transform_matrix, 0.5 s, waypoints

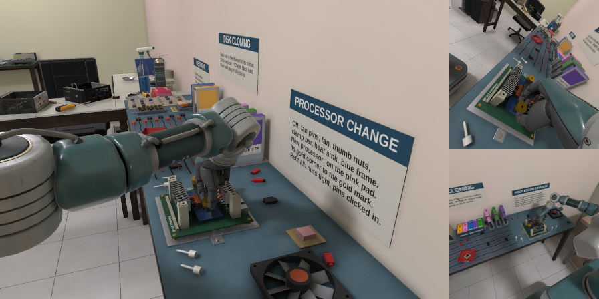R 559 -202 67, 1 0 -100, 5 100 0, 20, tips 15 29 123, 24 65 125, 6 65 125, -10 40 66, -22 40 59. Base. Camera 371 -772 429, 34 86 -38, 93 -37 -1
matrix: -0.999 0.051 0.008 0.559 0.051 0.999 0.003 -0.202 -0.008 0.003 -1.000 0.067; gripper: 0.020; thumb: 0.015 0.029 0.123; index: 0.024 0.065 0.125; middle: 0.006 0.065 0.125; ring: -0.010 0.040 0.066; little: -0.022 0.040 0.059
base: 0.000 0.000 0.000

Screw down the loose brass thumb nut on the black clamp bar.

matrix: -0.985 0.170 0.007 0.559 0.170 0.985 0.003 -0.202 -0.006 0.004 -1.000 0.067; gripper: 0.001; thumb: 0.020 0.068 0.105; index: 0.021 0.043 0.116; middle: 0.005 0.043 0.115; ring: -0.010 0.040 0.061; little: -0.021 0.040 0.054
